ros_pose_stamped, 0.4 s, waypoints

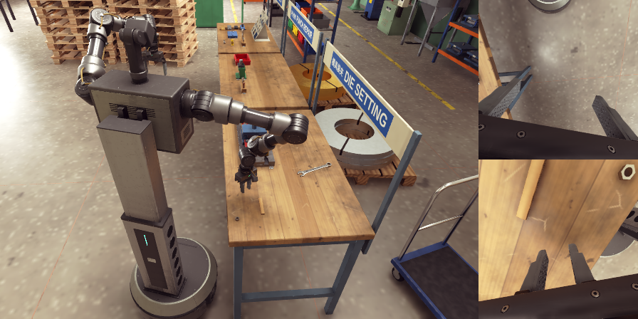R 149 -424 69, 0 0 -100, -82 58 0, 32. L 590 230 446, 0 0 -100, 0 100 0, 110. Base. Camera -960 -649 1163, 76 18 -62, 24 -97 1
right_pose: {position: {x: 0.1485, y: -0.4244, z: 0.0688}, orientation: {x: 0.460, y: -0.888, z: -0.001, w: 0.001}}
right_gripper: {position: 0.0323}
left_pose: {position: {x: 0.5899, y: 0.2296, z: 0.4464}, orientation: {x: 0.000, y: -1.000, z: 0.000, w: 0.001}}
left_gripper: {position: 0.1100}
base: {forward: 0.0000, left: 0.0000, turn_left: 0.000}

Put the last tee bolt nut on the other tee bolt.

right_pose: {position: {x: -0.0033, y: -0.4207, z: 0.0384}, orientation: {x: 0.543, y: -0.839, z: -0.001, w: 0.001}}
left_pose: {position: {x: 0.5899, y: 0.2294, z: 0.4465}, orientation: {x: 0.000, y: -1.000, z: 0.000, w: 0.000}}
